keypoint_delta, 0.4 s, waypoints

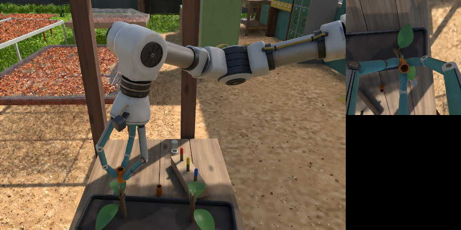R -121 404 477, -22 98 -5, -77 -14 62, 14, tips 0 -14 199, 11 6 199, -12 7 199. Base. Camera 1390, 0 47 88, 100 0 0

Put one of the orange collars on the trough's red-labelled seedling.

R499507491487497509509501492t500508497i489494496m511492496 B500501500
